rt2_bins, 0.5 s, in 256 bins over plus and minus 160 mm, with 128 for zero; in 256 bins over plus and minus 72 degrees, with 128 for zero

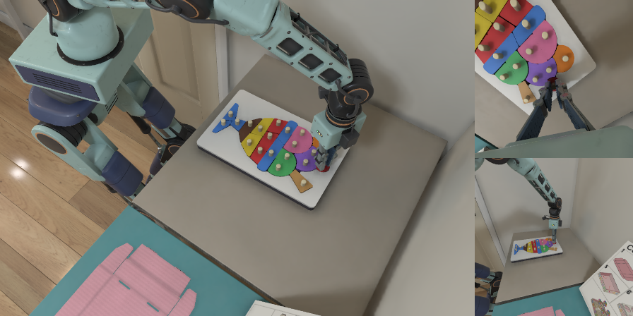R 611 -17 798, 0 0 -100, 65 76 0, 10. Base. Camera 563 -558 1634, -16 49 -86, 95 31 0

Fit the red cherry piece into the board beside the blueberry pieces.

0 129 128 124 128 128 126 255 128 128 128
